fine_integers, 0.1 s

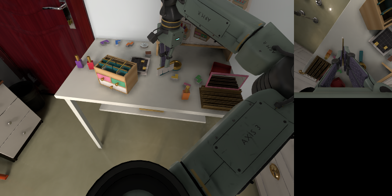R 699 -165 181, -1 0 -100, 92 38 0, 2. Base. Camera 232 -12 542, 63 -10 -77, -16 -99 0
69915,-16466,18063,-17466,-26057,34,232,0,0,0

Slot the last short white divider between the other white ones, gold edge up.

72185,-11455,18752,-15756,-27227,-10,0,18,-8,0
